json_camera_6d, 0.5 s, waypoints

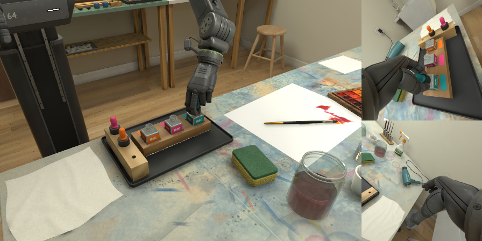R -250 -125 343, 0 82 57, 63 44 -64, 81, tips 13 -10 103, 18 89 104, 3 90 105, -11 90 102, -24 88 86. L 40 -34 679, 1 80 59, 42 -54 73, 19, tips 13 -25 104, 20 -57 105, 5 -56 105, -8 -35 48, -18 -35 43. Base. Camera 442, -1 -82 -57
{"right": {"position": [-0.250, -0.125, 0.343], "rotation": [0.774, -0.366, 0.516, 0.633, 0.443, -0.635], "gripper": 0.081, "thumb": [0.013, -0.010, 0.103], "index": [0.018, 0.089, 0.104], "middle": [0.003, 0.090, 0.105], "ring": [-0.011, 0.090, 0.102], "little": [-0.024, 0.088, 0.086]}, "left": {"position": [0.040, -0.034, 0.679], "rotation": [-0.907, -0.240, 0.346, 0.421, -0.544, 0.726], "gripper": 0.019, "thumb": [0.013, -0.025, 0.104], "index": [0.020, -0.057, 0.105], "middle": [0.005, -0.056, 0.105], "ring": [-0.008, -0.035, 0.048], "little": [-0.018, -0.035, 0.043]}, "base": [0.000, 0.000, 0.000]}

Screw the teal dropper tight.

{"right": {"position": [-0.251, -0.124, 0.343], "rotation": [0.774, -0.367, 0.516, 0.633, 0.443, -0.635], "gripper": 0.081, "thumb": [0.013, -0.010, 0.103], "index": [0.018, 0.089, 0.104], "middle": [0.003, 0.090, 0.105], "ring": [-0.011, 0.090, 0.102], "little": [-0.024, 0.088, 0.086]}, "left": {"position": [0.038, -0.033, 0.679], "rotation": [-0.671, -0.422, 0.610, 0.741, -0.388, 0.548], "gripper": 0.004, "thumb": [0.014, -0.044, 0.098], "index": [0.019, -0.046, 0.102], "middle": [0.005, -0.047, 0.101], "ring": [-0.009, -0.036, 0.047], "little": [-0.018, -0.034, 0.043]}, "base": [0.000, 0.000, 0.000]}
